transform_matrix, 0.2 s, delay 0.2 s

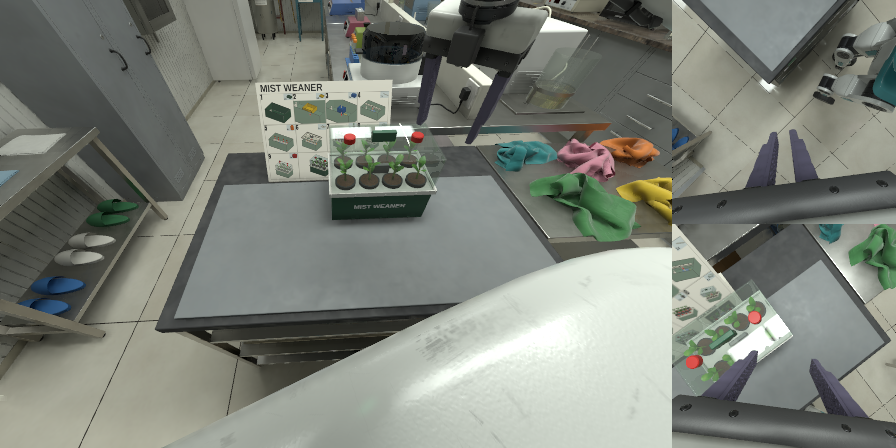R 436 -379 315, 10 -18 -98, -90 -43 -1, 88. L 311 360 291, 0 0 -100, -84 -54 0, 20. Base. Head -23 52. Camera 140 -29 530, 57 -24 -78, -39 -92 0
right matrix: 0.416 -0.904 0.097 0.436 -0.886 -0.427 -0.184 -0.379 0.208 -0.010 -0.978 0.315; gripper: 0.088
left matrix: 0.544 -0.839 0.004 0.311 -0.839 -0.544 0.003 0.360 0.000 -0.005 -1.000 0.291; gripper: 0.020
base: 0.000 0.000 0.000
head: -0.396 0.899

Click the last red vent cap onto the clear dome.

right matrix: 0.420 -0.904 0.076 0.416 -0.890 -0.427 -0.163 -0.371 0.180 0.000 -0.984 0.321; gripper: 0.100
left matrix: 0.544 -0.839 0.005 0.311 -0.839 -0.544 0.003 0.360 0.000 -0.006 -1.000 0.291
head: -0.394 0.899
